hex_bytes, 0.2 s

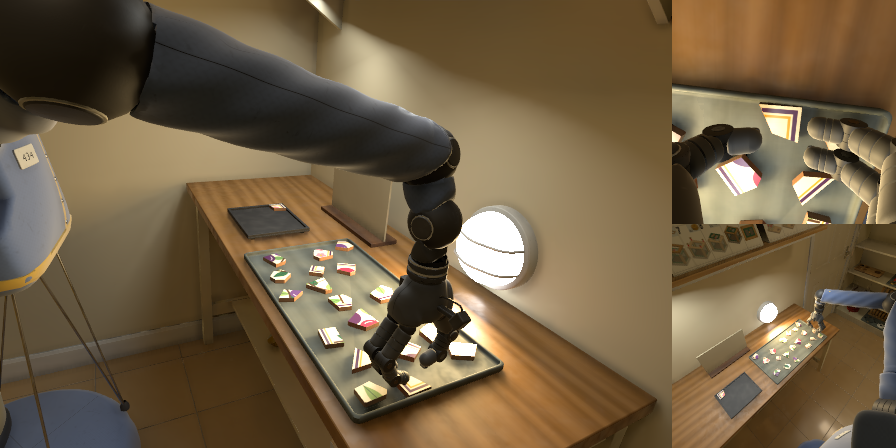R 158 476 566, 1 100 0, -86 1 -51, 39, tips 0 -32 159, 15 30 160, -15 30 160. Base. Camera 519, 3 37 93, 100 -7 0

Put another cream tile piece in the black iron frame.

7F97FD8257FF7FF80EBDE800800800800800800800800800800800800
